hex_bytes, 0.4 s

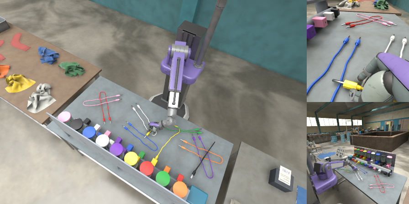R 40 1295 571, -34 82 -45, -74 6 67, 0, tips 15 37 121, 16 62 122, 7 33 79, -8 30 72, -17 31 63. Base. Camera 1309, 5 83 56, 100 -6 0

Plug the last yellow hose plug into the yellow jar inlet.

8027FF7FA7FD8127FEFFF7F577A8297F388B81C80080C82C80280E8267EF809827800800800
